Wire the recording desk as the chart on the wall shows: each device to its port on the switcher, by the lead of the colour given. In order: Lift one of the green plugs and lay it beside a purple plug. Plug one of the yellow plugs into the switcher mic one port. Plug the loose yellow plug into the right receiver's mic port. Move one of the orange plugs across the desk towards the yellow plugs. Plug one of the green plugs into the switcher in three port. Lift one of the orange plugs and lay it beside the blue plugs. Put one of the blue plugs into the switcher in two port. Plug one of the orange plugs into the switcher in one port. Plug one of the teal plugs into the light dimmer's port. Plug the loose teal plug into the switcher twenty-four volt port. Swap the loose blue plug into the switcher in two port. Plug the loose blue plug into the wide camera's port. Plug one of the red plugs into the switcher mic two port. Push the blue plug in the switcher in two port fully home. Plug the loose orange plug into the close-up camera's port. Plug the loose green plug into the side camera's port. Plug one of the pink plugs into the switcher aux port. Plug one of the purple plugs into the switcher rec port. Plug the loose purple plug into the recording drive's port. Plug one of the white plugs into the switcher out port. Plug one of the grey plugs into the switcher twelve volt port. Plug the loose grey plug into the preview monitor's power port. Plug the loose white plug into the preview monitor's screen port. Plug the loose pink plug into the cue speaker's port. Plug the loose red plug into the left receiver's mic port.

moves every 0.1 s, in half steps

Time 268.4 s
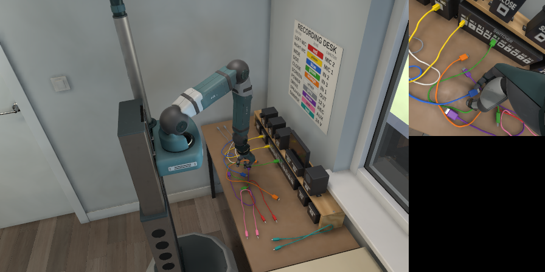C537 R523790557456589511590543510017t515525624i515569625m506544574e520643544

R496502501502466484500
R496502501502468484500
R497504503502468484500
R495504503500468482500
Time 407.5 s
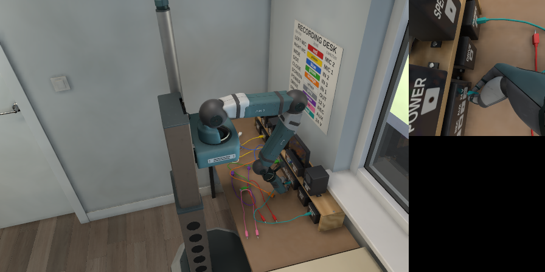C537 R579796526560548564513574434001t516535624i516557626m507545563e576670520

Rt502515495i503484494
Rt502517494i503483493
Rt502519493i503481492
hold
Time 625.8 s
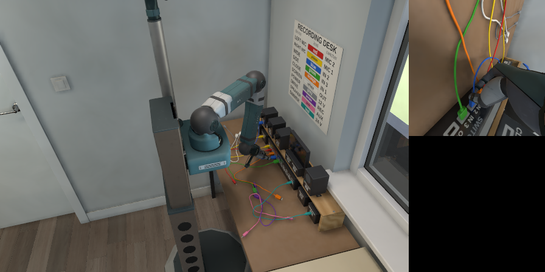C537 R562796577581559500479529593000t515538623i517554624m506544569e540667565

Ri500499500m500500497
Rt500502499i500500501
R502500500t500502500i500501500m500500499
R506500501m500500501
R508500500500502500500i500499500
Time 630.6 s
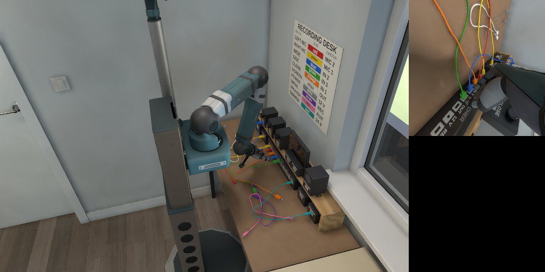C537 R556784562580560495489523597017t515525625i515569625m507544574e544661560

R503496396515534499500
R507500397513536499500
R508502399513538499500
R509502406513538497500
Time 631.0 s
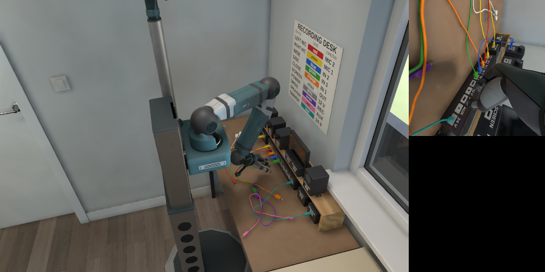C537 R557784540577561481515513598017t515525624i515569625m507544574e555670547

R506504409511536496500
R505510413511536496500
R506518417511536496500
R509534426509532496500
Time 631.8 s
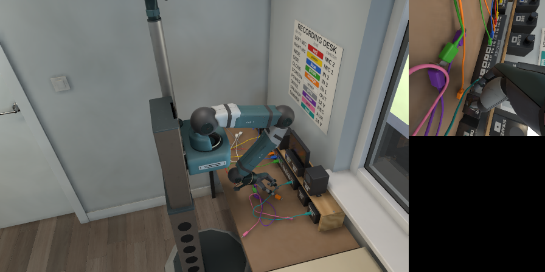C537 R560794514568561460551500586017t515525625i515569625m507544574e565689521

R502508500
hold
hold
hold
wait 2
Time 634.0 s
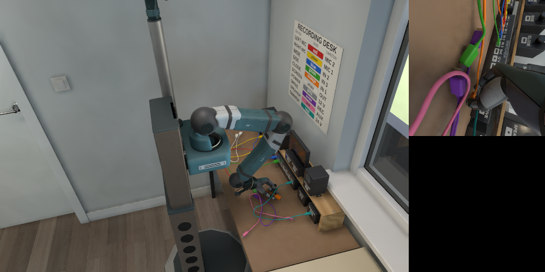C537 R561803514568561459552500586016t515526625i515569625m507544574e563696521

R515500489500506500500
R514500491
R510500494500502500500
hold
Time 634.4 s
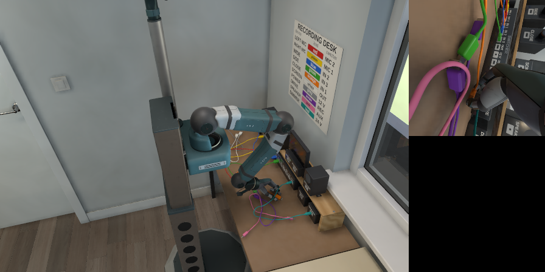C537 R563803512567561457554500584016t515526625i515569625m507544574e564694518

hold
R500500500t500505500i500494500
hold
Rt500505500i500494500
Rt500505500i501494500
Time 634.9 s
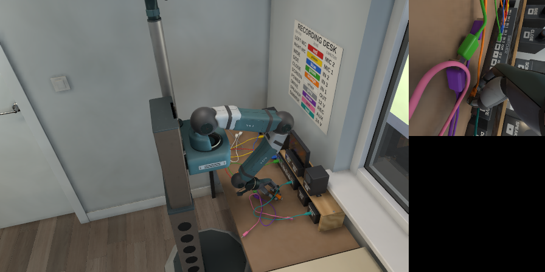C537 R563803512567561458554500584009t515530625i515563626m507544574e564694518

Rt500501500i500498500
Rt500505498i501494498m500500499
Rt500508498i501492498m500500497
hold
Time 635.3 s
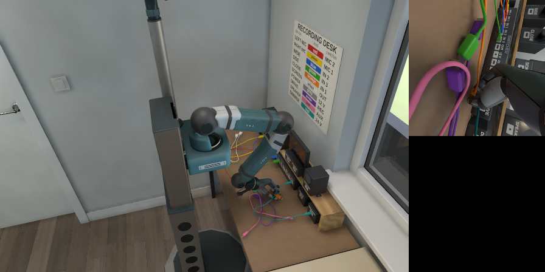C537 R563803512567561458554500584008t515530624i515561626m507544573e564694518

Rm500500497
Rm500500497
Rm500500497
hold
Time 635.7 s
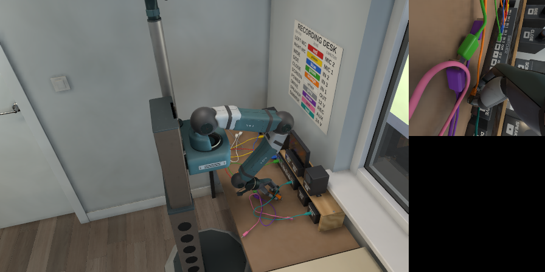C537 R563803512567561458554500584007t515531625i515561626m507544570e564694518

R500504500m500500497
R500506500
hold
hold
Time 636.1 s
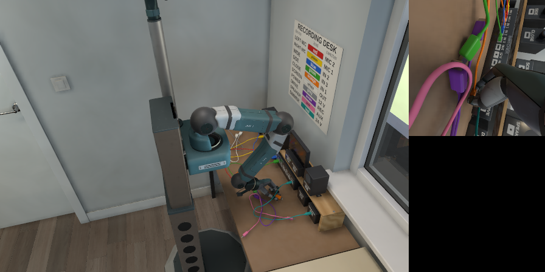C537 R563804512567561458554500584007t515531625i515561626m507544567e564695518

hold
Rt501512497i502488496
Rt502518495i503482494m500500499
Rt502520493i503480492m500500498
Rt502520493m500500497
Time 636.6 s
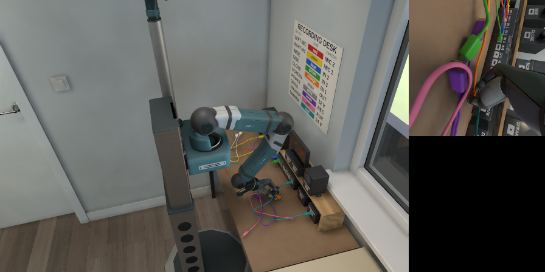C537 R563804512567561458554500584006t515531625i515560626m507545565e564695518

hold
hold
R495498505500498500500
R487496513500494500500
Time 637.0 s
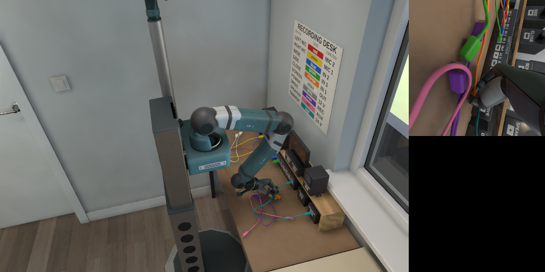C537 R563803513567561458553500585006t515531624i515560626m507544563e564695519

R479496520500492502500
R476498523500490500500
R474498525500488500500
R471498526500488500500
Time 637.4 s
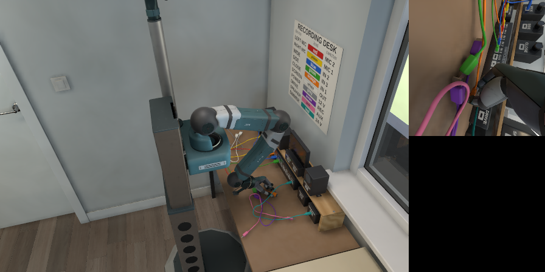C537 R558803518570561464546500589006t515531624i515560626m507544563e562697525

R471498528500486500500
R471496528500486500500
R471482526500486500500
R473468527500486500500
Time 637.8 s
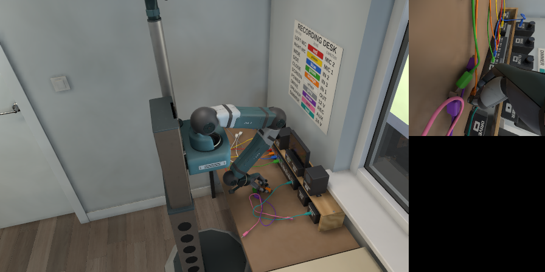C537 R552801523573561470538500592006t515531624i515560626m507544563e559698532

R476454523500488500500
R479446522500488500500
R479444520500488500500
R481444518500490498500
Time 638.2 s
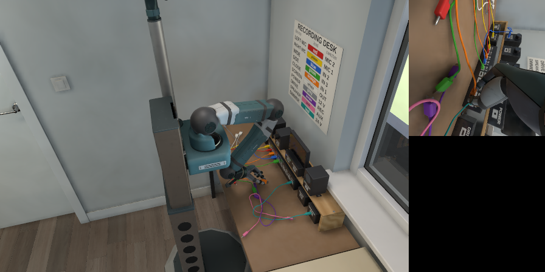C537 R547789529575562477528500596006t515531624i515560626m507544563e558691540

R484452515500492498500
R489464512500494500500
R492482506500496500500
hold
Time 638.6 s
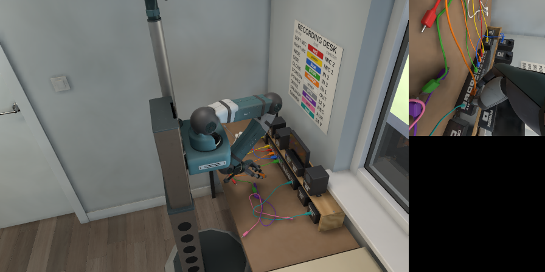C537 R545783531576562481525500597006t515531624i515560626m507544563e556685544

R500500500
hold
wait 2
R500496500
R500486500e500486500
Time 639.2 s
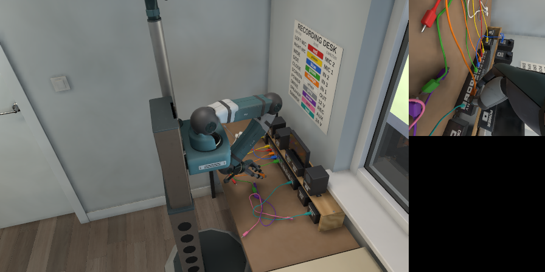C537 R545782531576562481525500597006t515531624i515560626m507544563e556685544

R500472500e500472500
R498458500e500460500
R498448500e500450500
R500448500e500450500
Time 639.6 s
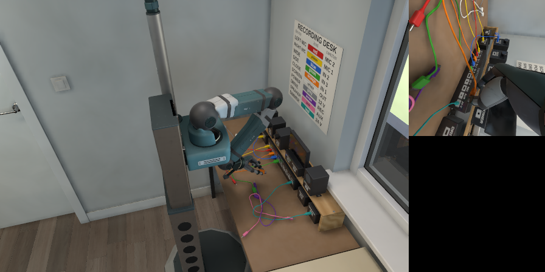C537 R545774531576562481524500597006t515531624i515560626m507544563e556677544

R502454500e500454500
R500458500e500460500
R500462500e500464500
R500468500e498470500
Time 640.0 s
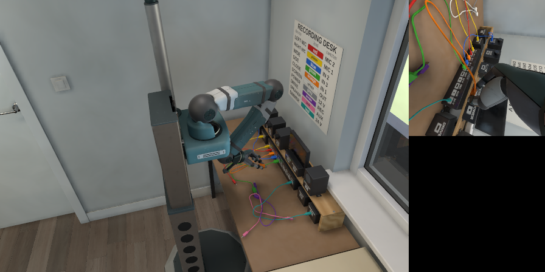C537 R545765531576562481525500597006t515531624i515560626m507544563e557668544

R500466500e500466500
R500466500e500466500
R500468500e500468500
R500468500e500468500
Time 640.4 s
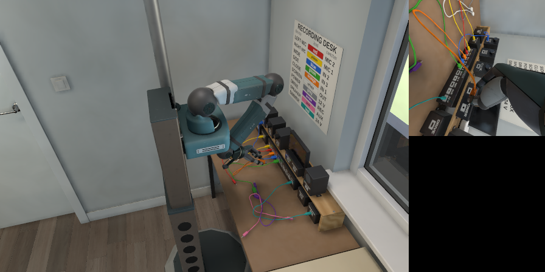C537 R545758531576562481525500597006t515531624i515560626m507544563e556661544

R500466500e500466498
R500472500e498472498
R500486500e498484498
hold
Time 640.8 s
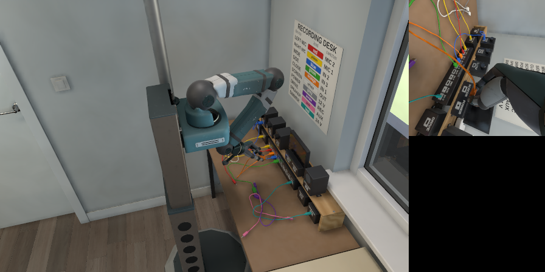C537 R545752531577561481525500597006t515531624i515560626m507544563e556656544

hold
hold
hold
hold
hold
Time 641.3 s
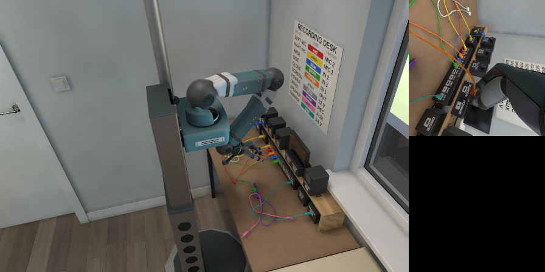C537 R545753531576562481525500597006t515531624i515560626m507544563e556656544

B493500500
B479500500
B465500500
B459500500
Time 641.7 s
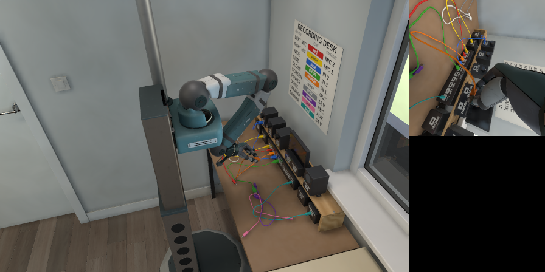C537 R535753529576562481525500597006t515531624i515560626m507544563e549655543

B465500500
B481500500
hold
hold
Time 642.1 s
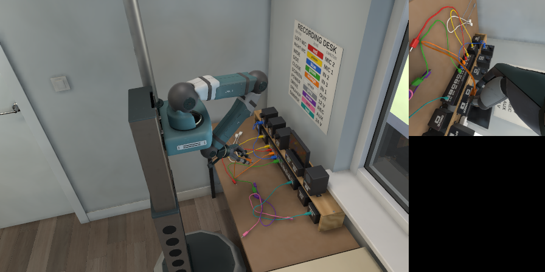C537 R528753527576562481525500597006t515531624i515560626m507544563e539656541

hold
hold
hold
hold
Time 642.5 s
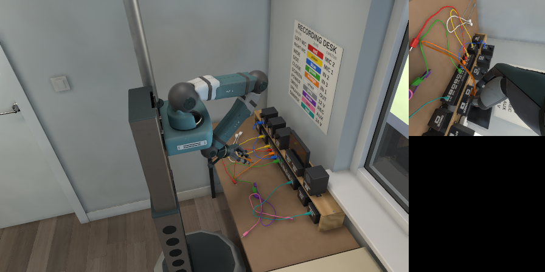C537 R528753527576562481525500597006t515531624i515560626m507544563e540656541

hold
hold
R494502509494494507500
R489508520488488516500
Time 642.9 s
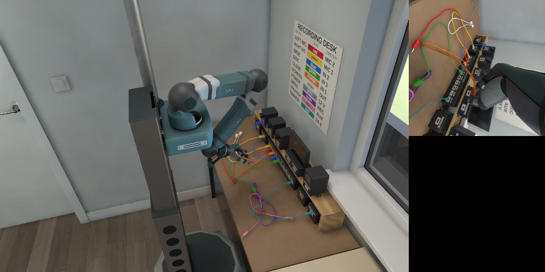C537 R528753529575563481522503598006t515531624i515560626m507544563e539654542

R484512533485484519500
R479514540485480519500
R470520551489474512500
R464524558492468506500
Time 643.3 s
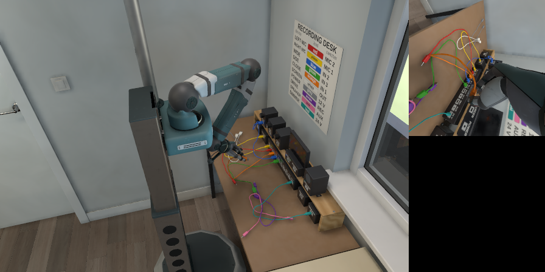C537 R522757538571569487504514599006t515531624i515560626m507544563e533646552

R460526561496466499500
R459528563501466496500
R459528563504468493500
R459528563508468492500
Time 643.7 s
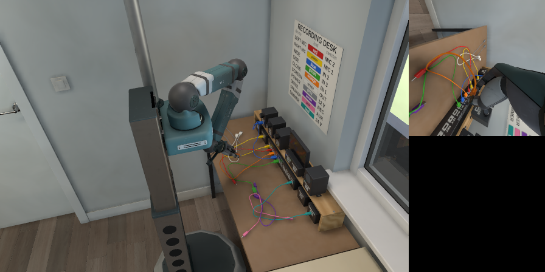C537 R515763551575566505481514597006t515531624i515560626m507544563e520651565

R462526559513472489500
R466524550518476486500
R473520539522480484500
R479516528524486485500
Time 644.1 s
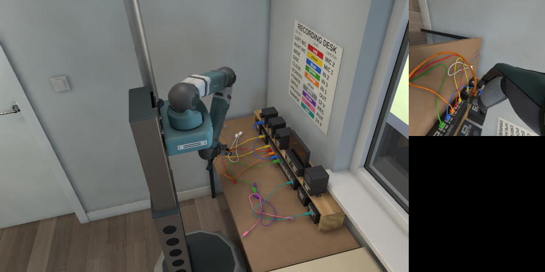C537 R509767562579556525467504594006t515531624i515560626m507544563e507663571

R485512519522490486500
R489508514517492489500
R492504506
hold
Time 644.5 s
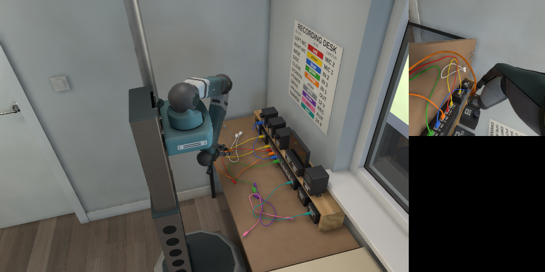C537 R507769565581549534463497593006t515531624i515560626m507544563e503671571

R500500500502500500500
hold
hold
B501500500
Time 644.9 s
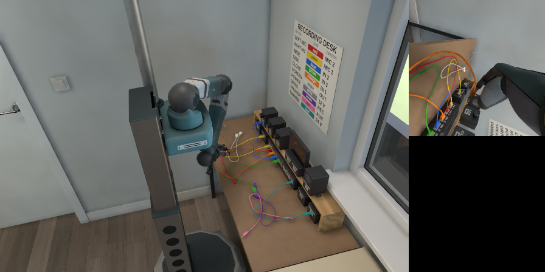C537 R507769565581548534463497593006t515531624i515560626m507544563e502672571

R500500500 B508500500
B520500500
B535500500
B548500501
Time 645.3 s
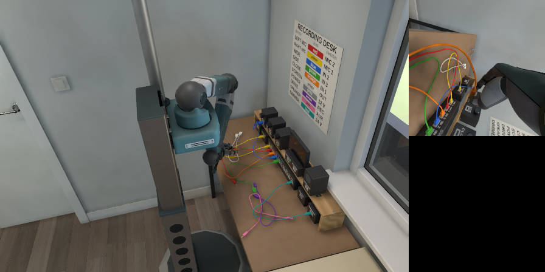C537 R517768567581548534463497593006t515531624i515560626m507544563e510672573

B556500501
B561500501
B561500500
B557500501
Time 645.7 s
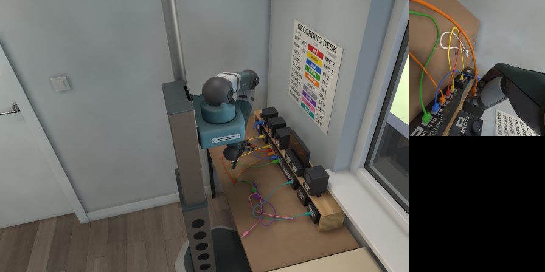C537 R542769572581548534463497593006t515531624i515560626m507544563e534672578

B550500501
B539500501
B525500500
hold
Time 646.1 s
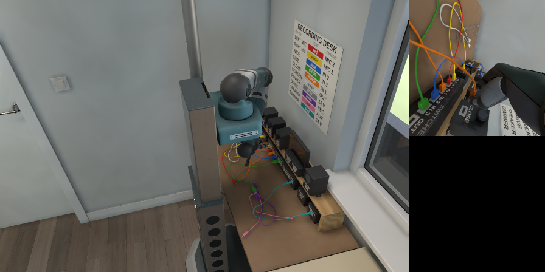C537 R556769575580549534462497593006t515531624i515560626m507544563e551672581

hold
hold
hold
hold
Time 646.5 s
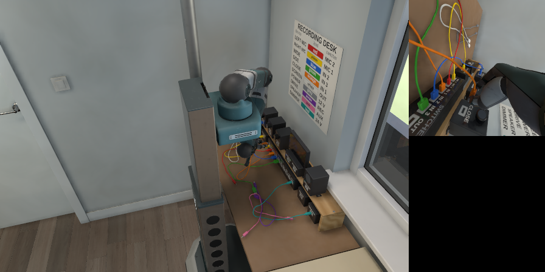C537 R555769575580548534462497593006t515531624i515560626m507544563e551672581

hold
hold
hold
hold
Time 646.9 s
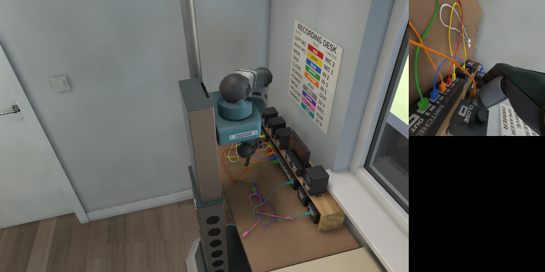C537 R555769575580548534462497593006t515531624i515560626m507544563e551672581

R516502504500504500500
R529504507500508500500
R537510509500510500500
R535516508500510500500
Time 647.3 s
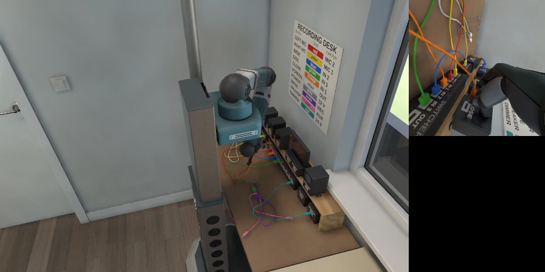C537 R561770577582548530468497595006t515531624i515560626m507544563e554670580

R529512507500508500500
R521506505500506500500
R512502503
hold
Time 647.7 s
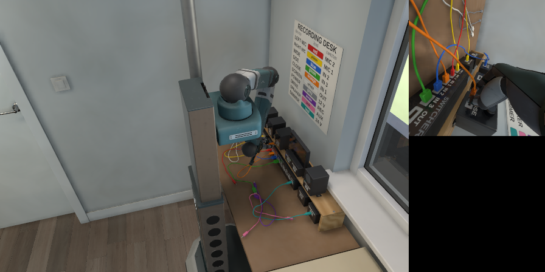C537 R565772577583548527471497596006t515531624i515560626m507544563e558670578

hold
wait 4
R483494494500496500500
R467488490500492500500
R461486489500490500500
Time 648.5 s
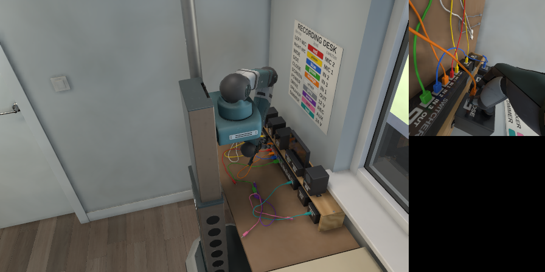C537 R562770577583548529468497595006t515531624i515560626m507544563e555670579

R469490493500492500500
R482494496500494500500
hold
hold
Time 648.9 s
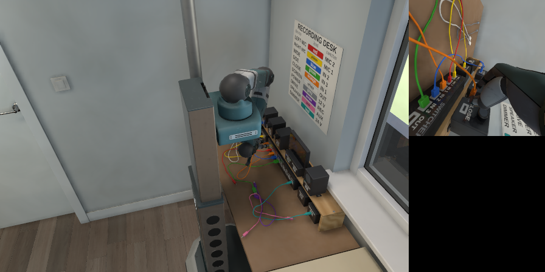C537 R557769576581548533464497593006t515531624i515560626m507544563e553671581

hold
hold
B498500500
B494500500
B491500500
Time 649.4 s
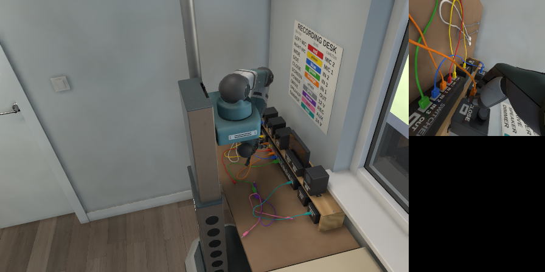C537 R556769575581548533464497593006t515531624i515560626m507544563e551671581

hold
hold
hold
hold
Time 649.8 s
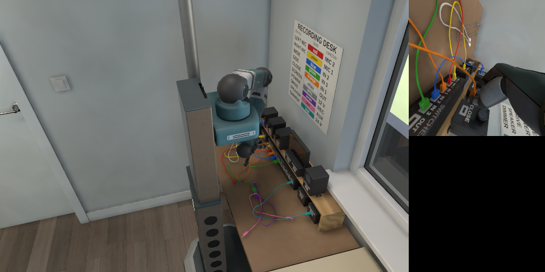C537 R555769575581548533464497593006t515531624i515560626m507544563e550671580

hold
R514500501500504498500
R532504503503508497500
R539512507503510497500
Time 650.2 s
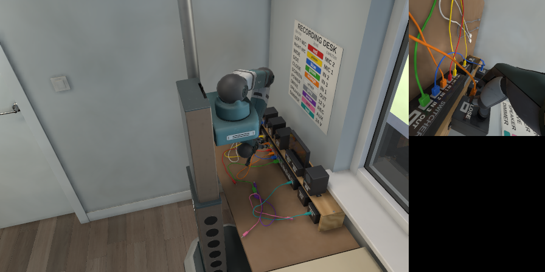C537 R559770576583547530468496595006t515531624i515560626m507544563e552671579

R536516506500510498500
R529512507500508500500
R523506505500506500500
hold
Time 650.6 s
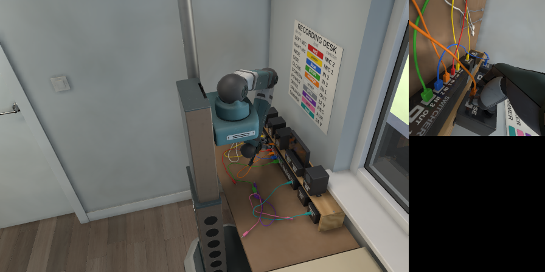C537 R565772577585546526473496596006t515531624i515560626m507544563e556671577

R504500501
hold
hold
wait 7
R504500499
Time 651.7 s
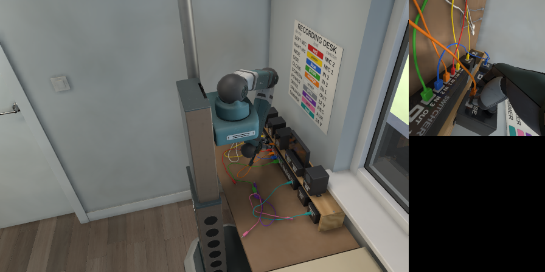C537 R565772577585546526473496596006t515531624i515560626m507544563e557670577

R508498500500502500500
R510498500500502500500
R512500503500502500500
R512500503500502500500
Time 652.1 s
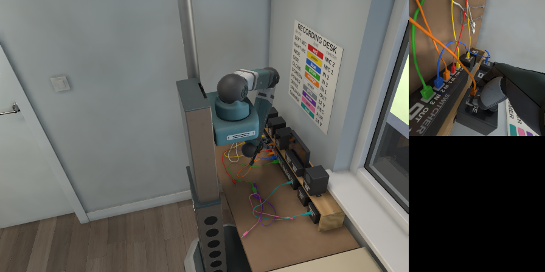C537 R567772577585546524474497597006t515531624i515560626m507544563e558670576

R512498503500502500500
hold
hold
hold
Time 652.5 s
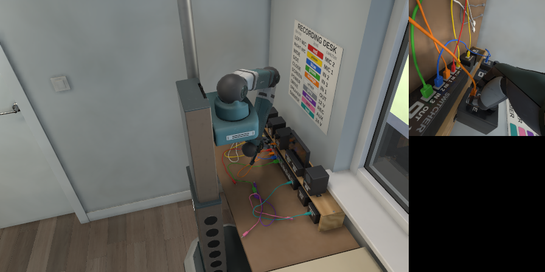C537 R567771577586546524475497597007t515531625i516559625m507544563e559669576

hold
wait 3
R501500502
R494500499500498498500
R488500497
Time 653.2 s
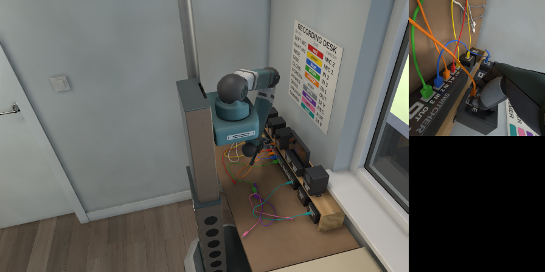C537 R567772577586546525474497597007t514531625i516559625m507544563e558670576

R487500495500498500500
R491500496
hold
R498500500500500500500
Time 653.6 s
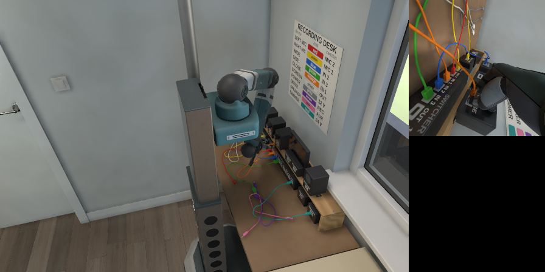C537 R565772576585546525473497596007t514531625i516559625m507544563e557670576

hold
hold
R500500500t503521493i503482494m500501499
hold
